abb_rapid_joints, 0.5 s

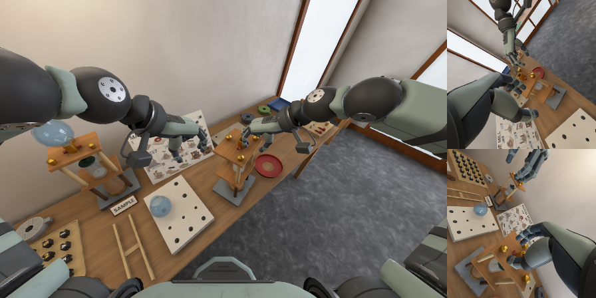R joints 137 50 69 117 43 -26 -68, 436 -93 446, 4 10 -99, 43 90 11, 34, tips 13 16 104, 20 63 105, 5 63 105, -8 34 55. L joints 137 46 96 125 68 -27 -44, 364 79 502, 0 0 -100, -62 78 0, 46, tips 13 -10 105, 20 -68 105, 5 -69 105, -8 -34 55. Torso joints 829. Base. Head 0 49. Camera 132 0 779, 66 0 -75, 0 -100 0
T_ROB_R: MoveAbsJ [136.9,50.0,68.9,116.9,42.9,-26.2,-68.3], vmax, fine, tool0;
T_ROB_R: g_MoveTo 34.4;
T_ROB_R: Set_thumb [12.6,15.6,104.3];
T_ROB_R: Set_index [19.9,62.7,105.5];
T_ROB_R: Set_middle [4.8,62.7,105.0];
T_ROB_R: Set_ring [-8.2,33.9,55.4];
T_ROB_L: MoveAbsJ [137.0,45.9,96.0,124.5,68.5,-27.4,-43.8], vmax, fine, tool0;
T_ROB_L: g_MoveTo 46.3;
T_ROB_L: Set_thumb [12.6,-9.6,104.8];
T_ROB_L: Set_index [20.1,-68.4,105.5];
T_ROB_L: Set_middle [4.9,-68.7,105.4];
T_ROB_L: Set_ring [-8.3,-34.0,55.3];
Set_torso [828.8];
Set_base [0.0,0.0,0.0];
Set_head [-0.1,48.6];

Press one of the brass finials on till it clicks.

T_ROB_R: MoveAbsJ [127.2,44.2,65.9,108.9,33.2,-29.3,-82.5], vmax, fine, tool0;
T_ROB_R: g_MoveTo 34.2;
T_ROB_R: Set_thumb [12.7,15.9,104.1];
T_ROB_R: Set_index [20.1,62.6,105.2];
T_ROB_R: Set_middle [4.8,62.7,104.9];
T_ROB_R: Set_ring [-8.2,33.8,54.8];
T_ROB_L: MoveAbsJ [137.2,46.0,96.0,124.6,68.6,-27.6,-43.9], vmax, fine, tool0;
T_ROB_L: g_MoveTo 46.9;
T_ROB_L: Set_thumb [12.7,-8.9,104.8];
T_ROB_L: Set_index [20.1,-67.9,105.5];
T_ROB_L: Set_middle [4.9,-68.3,105.4];
T_ROB_L: Set_ring [-8.3,-34.0,54.8];
Set_base [0.1,-0.3,0.0];
